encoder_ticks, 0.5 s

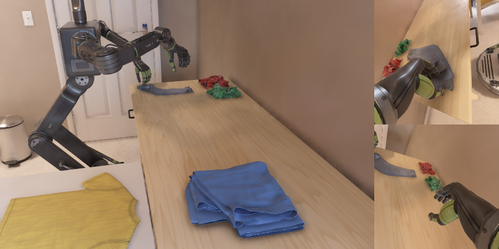R joints 84 71 -72 112 97 -55 -6, 476 -231 1031, 12 13 -98, 68 71 17, 43, tips 15 18 124, 21 76 125, 4 76 125, -12 76 122, -28 78 109. L joints 30 89 -60 127 87 -32 -26, 317 278 822, -1 -1 -100, -57 82 0, 31, tips 15 -24 124, 21 -70 126, 4 -69 125, -12 -70 121, -28 -72 109. Torso joints 393. Base. Camera 227 -1776 1423, 17 90 -41, 98 -19 -2
3001,2855,1227,3321,3155,1423,1979,43,15,18,124,21,76,125,4,76,125,-12,76,122,-28,78,109,2385,3066,1369,3494,3043,1688,1756,31,15,-24,124,21,-70,126,4,-69,125,-12,-70,121,-28,-72,109,393,0,0,2048

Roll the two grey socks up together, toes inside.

3001,2855,1227,3321,3154,1423,1980,43,15,18,124,21,76,125,4,76,125,-12,76,122,-28,78,109,2384,3065,1367,3492,3040,1689,1757,31,15,-24,124,21,-70,126,4,-69,125,-12,-70,121,-28,-72,109,393,0,0,2048
